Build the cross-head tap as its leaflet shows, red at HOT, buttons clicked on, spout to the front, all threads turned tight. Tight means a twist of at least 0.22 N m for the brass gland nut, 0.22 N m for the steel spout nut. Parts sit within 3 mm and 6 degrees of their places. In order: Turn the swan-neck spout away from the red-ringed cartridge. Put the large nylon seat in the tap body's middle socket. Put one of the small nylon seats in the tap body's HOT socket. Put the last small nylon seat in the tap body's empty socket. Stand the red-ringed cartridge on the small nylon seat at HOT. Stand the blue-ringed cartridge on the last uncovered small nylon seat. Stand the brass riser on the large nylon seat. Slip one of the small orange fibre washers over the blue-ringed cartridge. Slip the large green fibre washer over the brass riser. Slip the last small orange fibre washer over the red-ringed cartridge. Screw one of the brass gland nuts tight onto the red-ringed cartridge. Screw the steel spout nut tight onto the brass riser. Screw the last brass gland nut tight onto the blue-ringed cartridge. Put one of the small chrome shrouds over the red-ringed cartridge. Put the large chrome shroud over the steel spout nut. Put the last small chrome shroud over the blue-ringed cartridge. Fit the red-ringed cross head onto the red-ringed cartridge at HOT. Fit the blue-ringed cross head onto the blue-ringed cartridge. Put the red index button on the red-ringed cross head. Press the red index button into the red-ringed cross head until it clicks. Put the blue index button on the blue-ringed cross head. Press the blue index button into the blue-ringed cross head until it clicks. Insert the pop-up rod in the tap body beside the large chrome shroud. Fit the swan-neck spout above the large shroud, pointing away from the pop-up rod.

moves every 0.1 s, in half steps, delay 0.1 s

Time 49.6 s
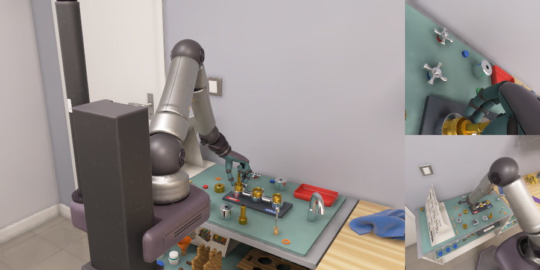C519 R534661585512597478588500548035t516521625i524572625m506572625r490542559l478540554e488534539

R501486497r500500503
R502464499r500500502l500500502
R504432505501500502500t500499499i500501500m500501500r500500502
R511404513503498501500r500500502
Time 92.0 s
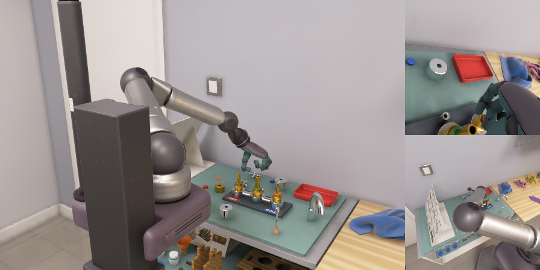C519 R548646578500600500599500514022t516521606i517573607m506543574r490540565l479539559e445556550

R429530610500460500500e479518499
R429544615502458499500
R427550616502458499500
R427550616502458499500
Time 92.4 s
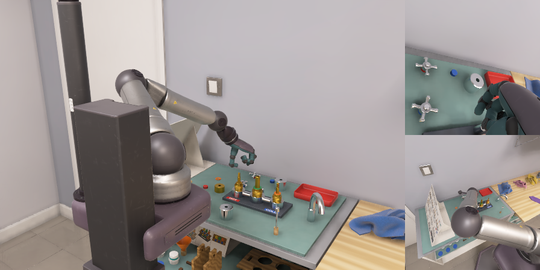C519 R536651596500600499593500536022t516521606i517572608m506543574r490540566l479539559e441558549

R426550614500458500500
R427548616501458502500e511534517
R429552610501460502500
R433562604503462501500
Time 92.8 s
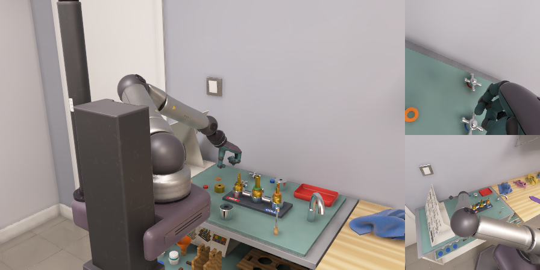C519 R525659616500600499582500557022t516521606i517572608m506543574r490540566l479539559e442562551

R446568582503470501500
R466568552503480501500
R484554526
R495534507
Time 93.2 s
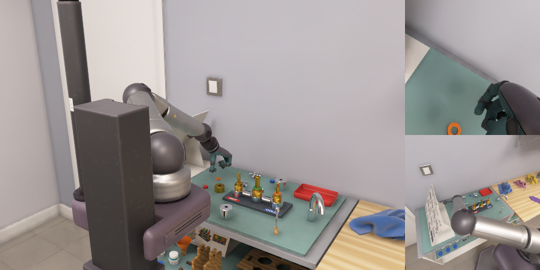C519 R516670629500600499572500569022t516521606i517572608m506543574r490540566l479539559e445570555

hold
hold
hold
hold
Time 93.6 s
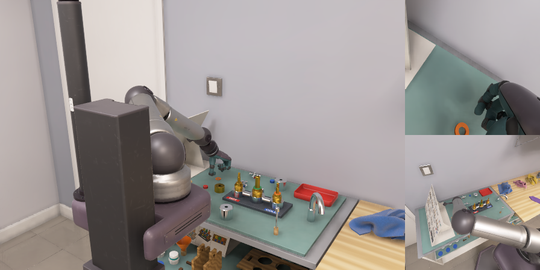C519 R516673630500600500572500570022t516521606i517572608m506543574r490540566l479539559e447572556

hold
hold
R499496498
hold
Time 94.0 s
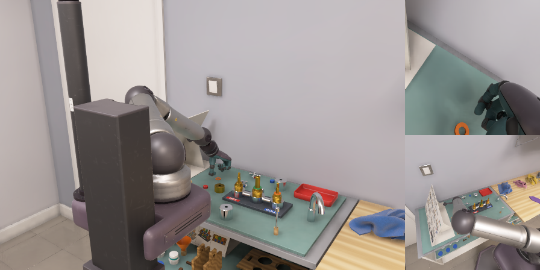C519 R516673630500600500572500570022t516521606i517572608m506543574r490540566l479539559e447572556

hold
hold
R501514497
R501528497
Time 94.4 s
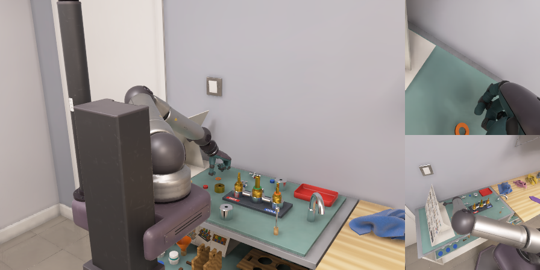C519 R516673630500600500572500570022t516521606i517572608m506543574r490540566l479539559e446572556

R503540496
R502538499t501505500i501495500
R501528497
R501516497i501495500
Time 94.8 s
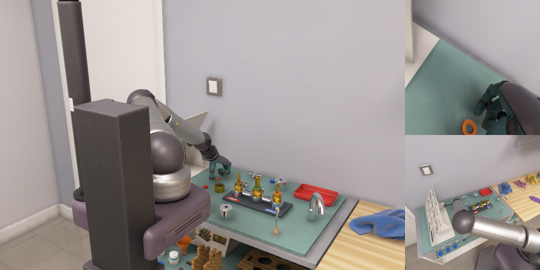C519 R516679630500600500572500570018t517524606i517569608m506543574r490540566l479539559e448575557

Ri500495500
Rt500501500i500495500
Rt500502500i500495500
Rt500503500i500495500
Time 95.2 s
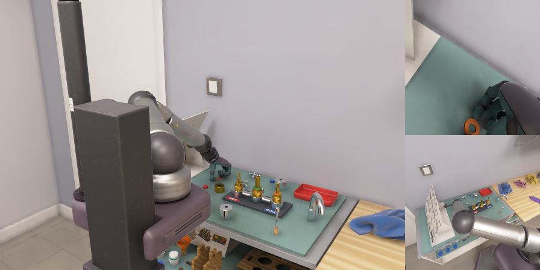C519 R516680630500600500572500570012t517527606i518564608m506543574r490540566l479539559e448577557

Rt500504500i500495500
Rt500501499i500499499
Rt501503498i501497498m500500498r500501498l500500498
Ri501496498m500500497r500500497
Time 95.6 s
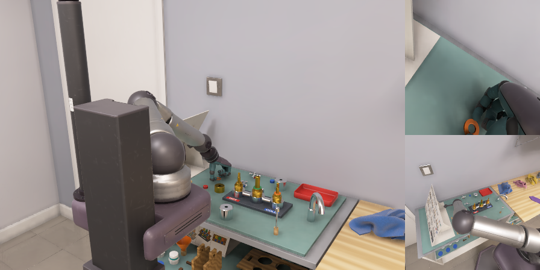C519 R516680630500600500572500570010t517528606i518563608m506543574r490540566l479539559e448576557

R501498497t500503499m500500497r500500497l501500497
R501494497m500500497r500500497
R500480496m500500497r500500497l501501498e491492495
R501460493m500500497r500500497l500500498e488480493
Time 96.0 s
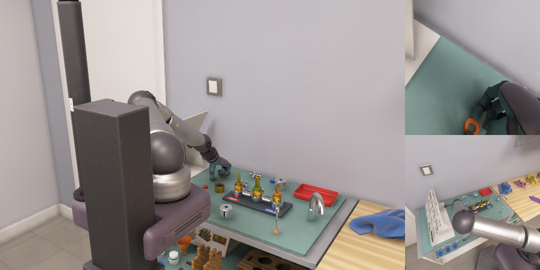C519 R516680630500600500572500570010t518529607i518563608m506544570r490540562l479539556e448576557

R507438479
R518424455m500500497r500501498l500500498
R530422430
R539426407
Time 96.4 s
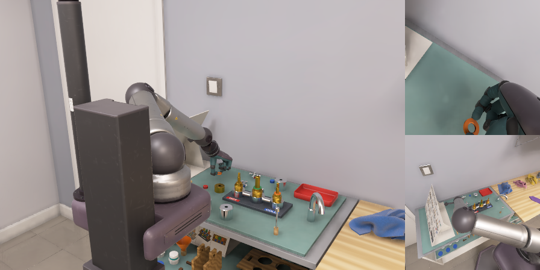C519 R517671626500600500572500570010t518529607i518563608m506544567r490541559l479540554e447569556

R545432396m500501498r499501499l500501499
R545436391
R546438389
R546440389
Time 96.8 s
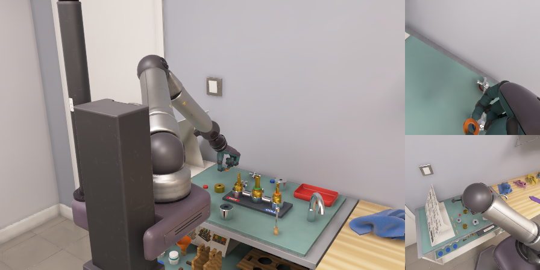C519 R524660610500600500572500570010t518529607i518563608m506545564r490542558l478541553e460546549

R544440390
R542442395
R536458409
R527486431
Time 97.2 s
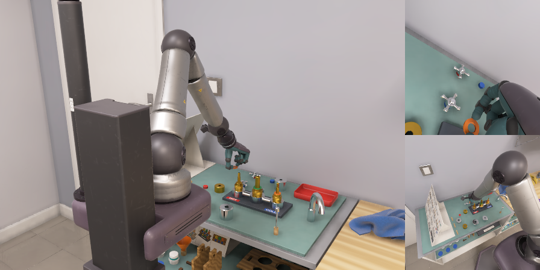C519 R532650593500600500572500570010t518529607i518563608m506545564r490542558l478541553e481526535

R517506456
hold
hold
hold
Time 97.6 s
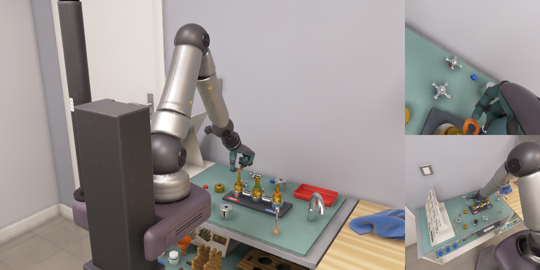C519 R534650586500600500572500570010t518529607i518563608m506545564r490542558l478541553e492522527

hold
hold
R501502497
R502506495
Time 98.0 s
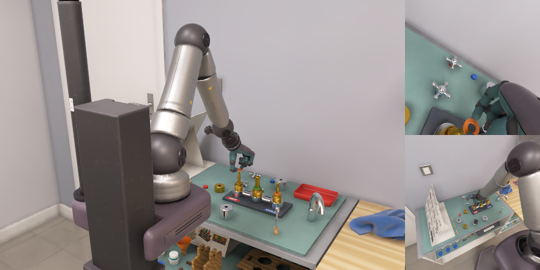C519 R534650586500600500572500570010t518529607i518563608m506545564r490542558l478541553e492522527

R502514495
R502522495
R501526497
R501526497t499501499i500497499
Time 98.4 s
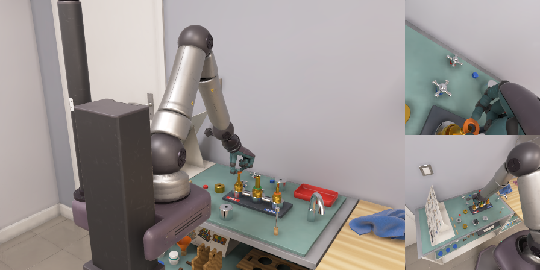C519 R535653585500600500572500570010t518529607i518563608m506545564r490542558l478541553e494523528

R499518498t500501500i500499500
R501512497t500499500i500501500
Rt500496500i500503500
Rt500494500i500506500
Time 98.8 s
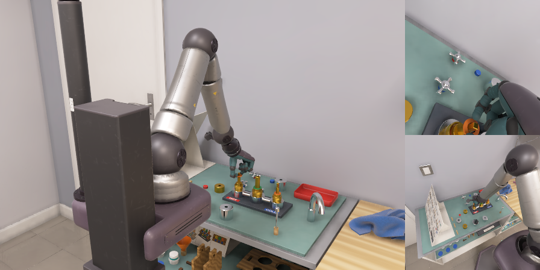C519 R534656585500600500572500570011t517528607i518564608m506545564r490542558l478541553e498525529

Rt499496500i499506500m500499504r500500502l500500502
Rm500500506
Rm500500506r500499506l501499505
Rm500500506
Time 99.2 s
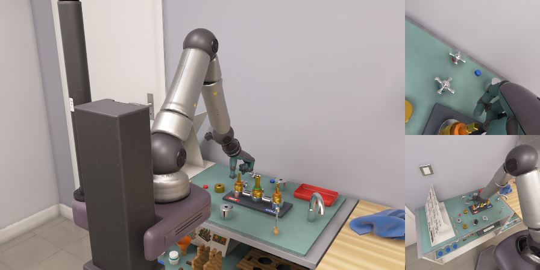C519 R535656585500600500572500570019t517523607i517570608m506544569r490542560l478541554e498526529

R501486497r500499505l501499504
R501462497r500500502l500500502
R499442498r500500501l500500501
R498432496
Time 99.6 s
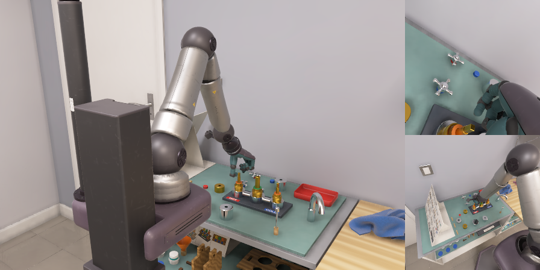C519 R535653585500600500572500570019t516523607i517570608m506544574r490540565l479539559e497524529

R499442498
hold
R501484497
hold
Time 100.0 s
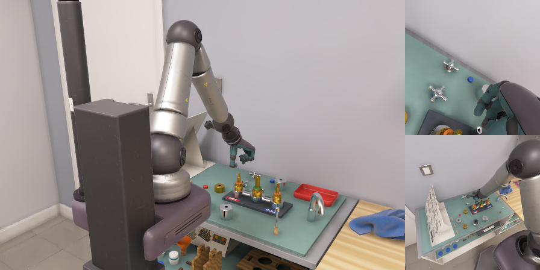C519 R534645585500600500572500570019t516523607i517570608m506544574r490540565l479539559e486520526

hold
hold
hold
Rt501498503i500503505m500500504
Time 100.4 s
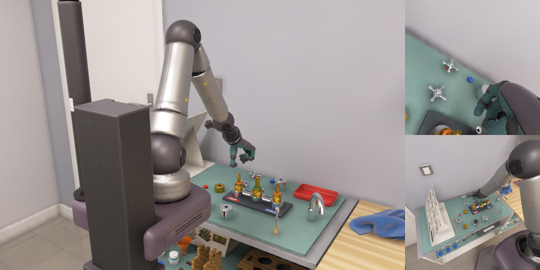C519 R535645585500600500572500570019t516523607i517570608m506544574r490540565l479539559e486520526

Rt501489513i501514514m499502521
Rt501477517i503526516m498522542
Rt499472511i503526509m500555543
Rt500477503i506518501m501552526
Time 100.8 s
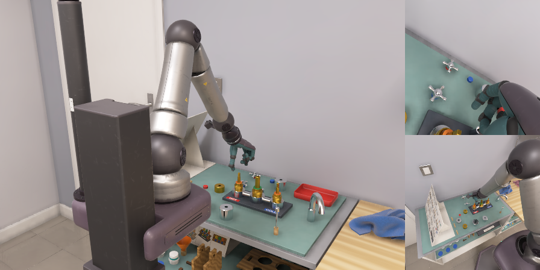C519 R535645585500600500572500570054t518506623i518593625m505556610r490540565l479539559e486520526

Rt498488499m502535507
Rt498495499i503503499m501516500
hold
hold
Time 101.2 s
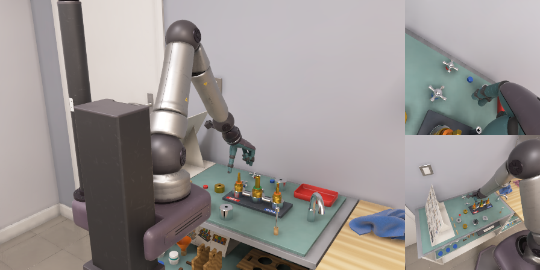C519 R535645585500600500572500570096t515488623i523605624m506604626r490540565l479539559e486520526

R493492504500490500500t500505501i500493501m500494500
R486488509500478500500t500511501i500484501m500488500
R476502519500460500500t500515501i500485501m500488500
R468522525500444500500t500512500i500488500m500488500
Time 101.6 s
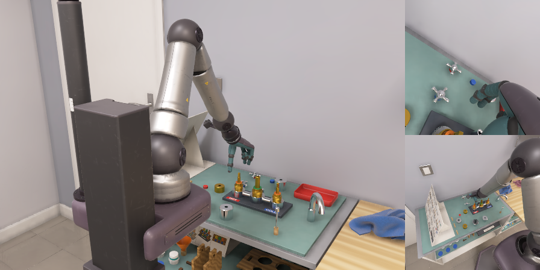C519 R533644586500600500567500575083t515497624i523593625m506597625r490540565l479539559e487519525

R459538534500432500500t500512500i500495500m500488500
R453546541503424501500t500506500i500495500m500490500
R449548545503418501500t500505500i500495500m500495500
R448550543503416501500i500498500m500499500
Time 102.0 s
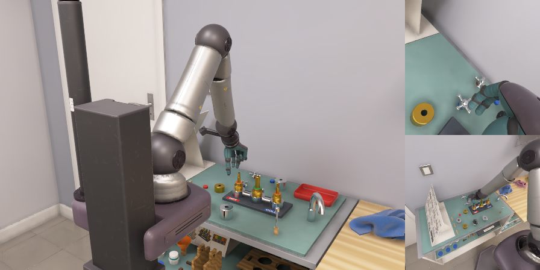C519 R526650592501600498534501594059t515509624i523584625m506583625r490540565l479539559e507522520

R450550542503418501500t499500500i500499500m500499500
R450552540503420501500t500502500i500498500m500498500
R460554533501436502500t500501500i500499500m500499500
R475554521501456502500t500503500i500498500m500498500
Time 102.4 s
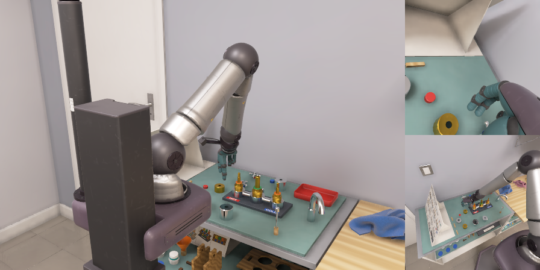C519 R518659599501600499489501599055t515511624i523581625m506581625r490540565l479539559e527535518

R486540509t500501500i501500500m500500499
R492524502m500501500
Ri500501500m500501500
hold
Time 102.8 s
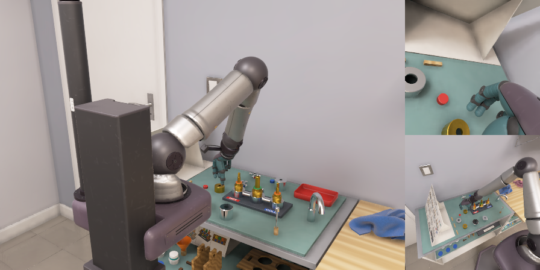C519 R516665601500600499475501597054t515513624i524581625m506581625r490540565l479539559e534545520

hold
hold
hold
R501516497
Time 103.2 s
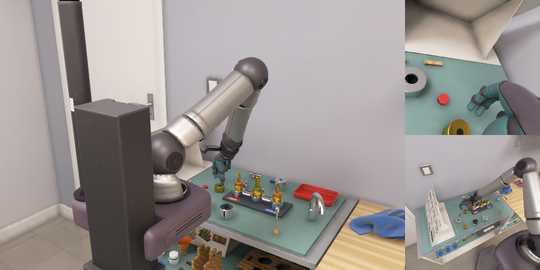C519 R516665601500600500475501597054t515513624i524581625m506582625r490540565l479539559e534545520

R501534497t500505500i500495500m500495500
R501546497
R499544498t500505500i500495500m500495500
R499530498t500504500i500495500m500495500
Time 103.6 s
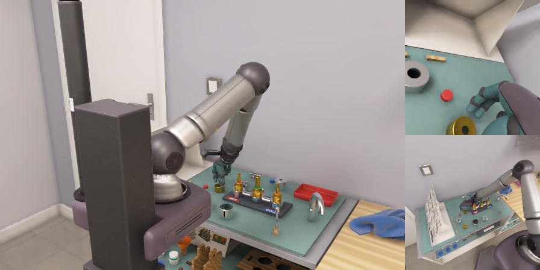C519 R516671601500600499475501597045t515517625i524577625m506577625r490540565l479539559e536549521

R499518498t500504500i500495500m500495500
Rt500504500i500495500m500495500
Rt500499500i500495500m500495500
Rt500504499i500498499m500499499
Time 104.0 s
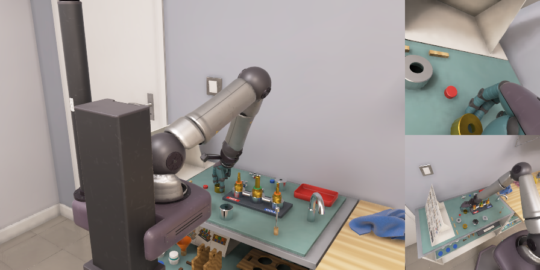C519 R516674601500600500475500597038t515519625i524572626m506572625r490540565l479539559e537552522

Rt501511498i499496499m500497499r500500498l500500498
Rt501518496i499494498m500494498r500500497
Rt501518496i499493498m500493498r500500497l501500497
Ri499491499m500492498r500500497
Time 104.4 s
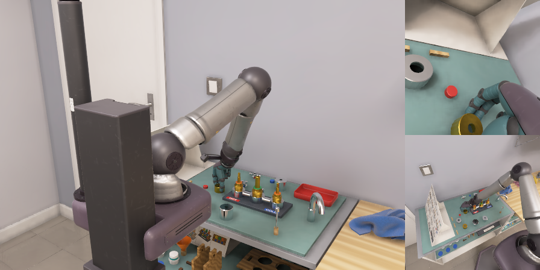C519 R516674601500600500475501597036t515521624i524572625m506571625r490540563l478539557e537553522

Ri499491499r500500497l501501498
Rl501501498
Rr500501497l500500498
Rl500500498
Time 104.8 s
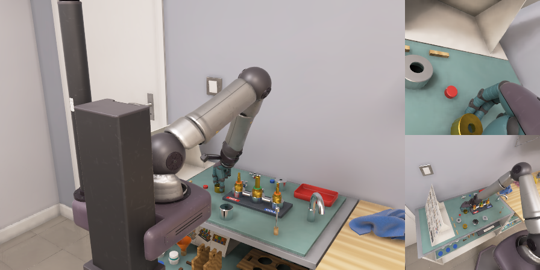C519 R516674601500600500475500597035t515521624i524571625m506571625r490541560l479540555e537553522

R500500500
Rr500501498l500501498
hold
hold
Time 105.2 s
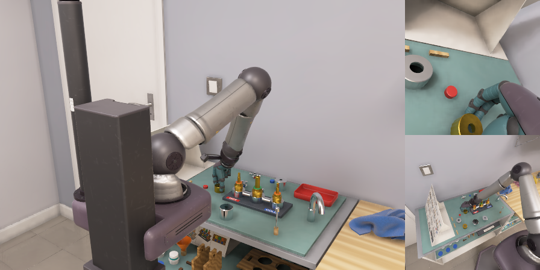C519 R516674601500600500475500597035t515521624i524571625m506571625r490542557l478541552e537553522

R499494498r500501499l500501499
R499486498
R499468498500498500500
R500444496500492500500
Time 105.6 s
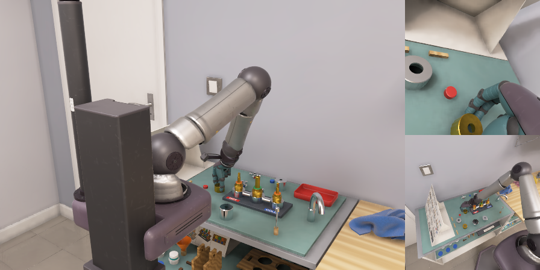C519 R516673601500600499475501597035t515521624i524571626m506571625r490543556l478542551e537552522

R509420491500476500500
R516404483500456500500
R524412477501434502500
R529428473501420502500e544516440
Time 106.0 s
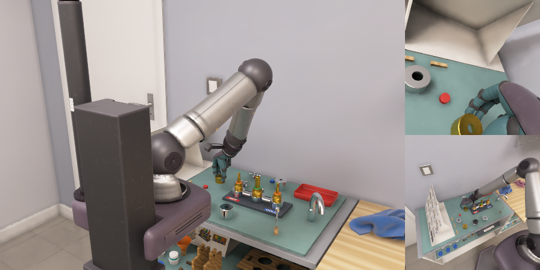C519 R517661600501600500461501592035t515521624i524571626m506571625r490543556l478542551e537546517

R532446471501414502500
R534454470500410500500
R533456468500410500500
R533456468498410501500
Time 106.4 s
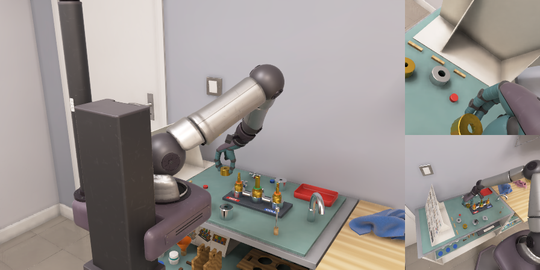C519 R522652596501600500423500563035t515521624i524571626m506571625r490543556l478542551e543549508

R532456469499410503500
R532456469499410503500
R532456469498408501500
R532458469500410500500
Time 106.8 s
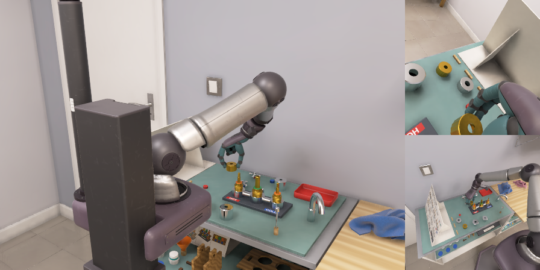C519 R527645591500600500402500518035t515521624i524571626m506571625r490543556l478542551e545554510

R530468470500410500500
R529484473498418501500t502517497i499491498
R519508480498438501500
R512530488497462499500
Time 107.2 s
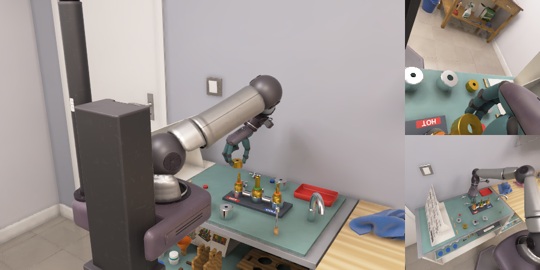C519 R533640586500600501405500470035t515521624i524571626m506571625r490543556l478542551e544558516

R504532494
hold
hold
R500500496500498500500
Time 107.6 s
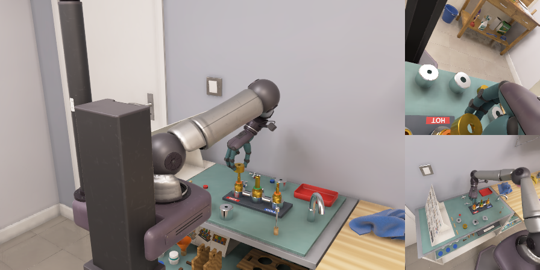C519 R534644585500600500409500459035t515521624i524571626m506571625r490543556l478542551e543561519

hold
hold
R499498498
R500500500
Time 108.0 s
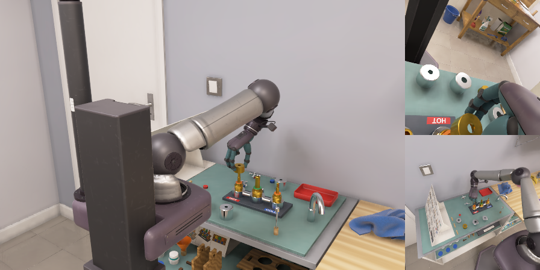C519 R534644585500600500409500458035t515521624i524571626m506571625r490543556l478542551e543561520

R500502500
R500512500
R500528500
R500546500
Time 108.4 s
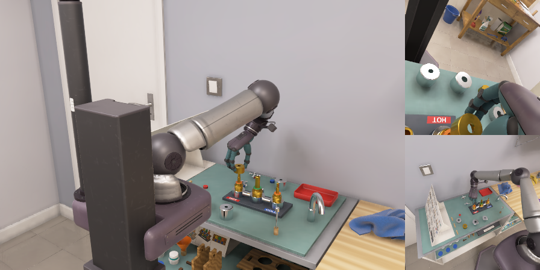C519 R534646585500600500409500458035t515521624i524571626m506571625r490543556l478542551e543562520

R499560498
R499562498
R499558498
R499544498
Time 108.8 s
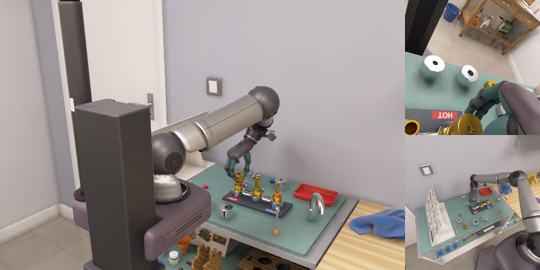C519 R534655586500600499409500458035t515521624i524571626m506571625r490543556l478542551e544567522

R499526498
R499512498
hold
hold
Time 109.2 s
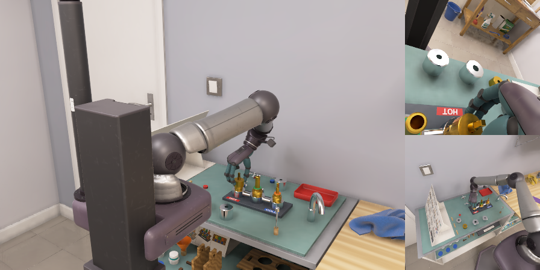C519 R534660586500600500409500458035t515521624i524571626m506571625r490543556l478542551e544570523

R501498497500514500500t502521495i499489497m499491497
R501498497500532500500t503531490i498484496m499486495
R501500497502568499500t503533489i498483495m499485494
R501500497502600499500t504534488i498482495m500483494
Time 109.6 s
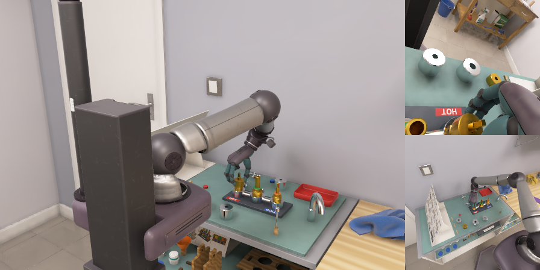C519 R534660586500600499406500467034t515522624i524571625m506571625r490543556l478542551e545570522

R500498496502624499500
R500498496501636502500
R500498496501638502500
R498500496501640502500
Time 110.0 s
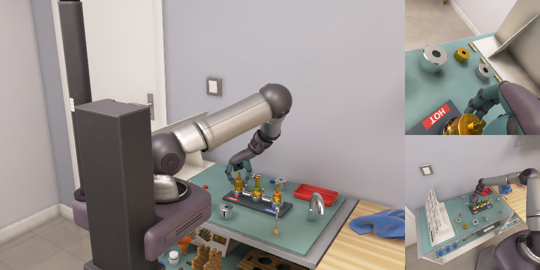C519 R534660586501600500406501534034t515522624i525571625m506570625r490543556l478542551e550562508

R498500496500638500500
R498500496502640499500
R496500497502638499500
R496500497502638499500
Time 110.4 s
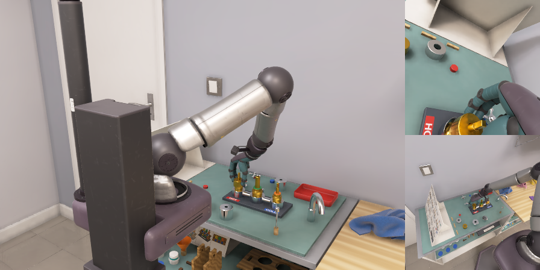C519 R534660586500600499457500590034t515522624i525570625m506570625r490543556l478542551e547549499

R496500497500638500500
R498500496499636498500
R498500496499628498500e342438628
R498498496500620496500
